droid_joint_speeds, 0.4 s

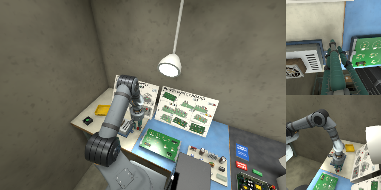R joints 21 61 61 97 -6 25 -38, 261 -439 28, 0 0 -100, -77 -63 0, 30. Torso joints 863. Base. Camera -25 91 886, 32 -69 -65, -91 -42 0

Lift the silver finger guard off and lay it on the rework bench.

[-0.11, 0.09, -0.44, 0.10, -0.10, 0.39, 0.86, 0.76, 0.000, 0.000, 0.000, 0.000]
